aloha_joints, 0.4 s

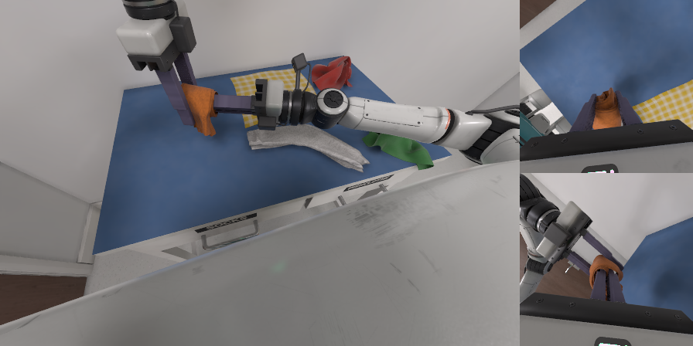R joints 54 58 -68 121 139 -7 167, 476 -9 901, 41 91 -2, 49 -24 -84, 4. L joints 107 10 -90 75 105 -98 -49, 485 16 882, 0 0 -100, 91 -42 -1, 44. Torso joints 183. Base. Head -19 58. Camera 135 -22 1137, 50 -17 -85, -32 -95 0
[1.861, 0.180, -1.563, 1.305, 1.835, -1.706, -0.856, 0.34, 0.938, 1.005, -1.189, 2.109, 2.433, -0.119, 2.907, 0.03, 0.183, 0.000, 0.000, 0.000, -0.327, 1.014]

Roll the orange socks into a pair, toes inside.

[1.861, 0.180, -1.563, 1.306, 1.835, -1.706, -0.856, 0.32, 0.939, 1.005, -1.190, 2.110, 2.434, -0.118, 2.909, 0.10, 0.183, 0.000, 0.000, 0.000, -0.327, 1.014]
